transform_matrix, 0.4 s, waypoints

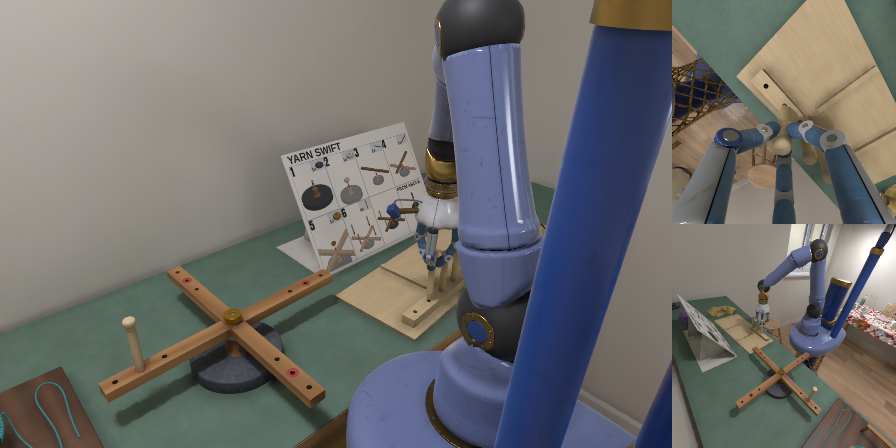R 330 -216 948, 0 1 -100, 43 -90 -1, 7, tips 0 -13 146, 9 6 146, -9 5 146. Base. Camera -169 472 1471, 67 -58 -47, -65 -76 1
matrix: 0.901 0.433 0.002 0.330 0.433 -0.901 0.007 -0.216 0.005 -0.005 -1.000 0.948; gripper: 0.007; thumb: 0.000 -0.013 0.146; index: 0.009 0.006 0.146; middle: -0.009 0.005 0.146
base: 0.000 0.000 0.000

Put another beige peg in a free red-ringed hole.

matrix: 0.900 0.436 0.005 0.332 0.436 -0.900 0.003 -0.213 0.006 0.000 -1.000 0.992; gripper: 0.022; thumb: 0.000 0.010 0.131; index: -0.020 -0.012 0.121; middle: 0.020 -0.012 0.121
